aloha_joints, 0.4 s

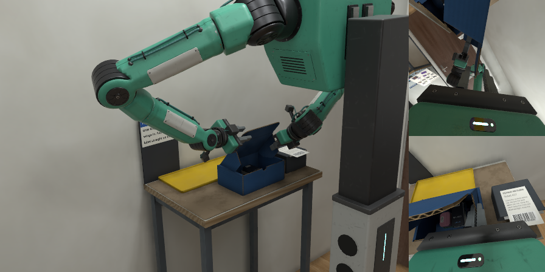R joints 40 30 -117 120 -23 -97 114, 342 -95 126, 78 0 -63, -2 -100 -3, 2. L joints 54 57 -120 119 44 26 130, 314 83 227, 14 -98 -17, 76 0 65, 30. Torso joints 923. Base. Camera -746 1044 699, 76 -57 -32, -61 -79 -4
[0.949, 0.998, -2.093, 2.072, 0.775, 0.449, 2.271, 0.27, 0.701, 0.527, -2.042, 2.099, -0.407, -1.686, 1.995, 0.02, 0.923, 0.000, 0.000, 0.000]

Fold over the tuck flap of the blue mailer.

[0.948, 0.996, -2.096, 2.065, 0.769, 0.464, 2.274, 0.00, 0.702, 0.531, -2.039, 2.098, -0.395, -1.671, 1.994, 0.67, 0.923, 0.000, 0.000, 0.001]
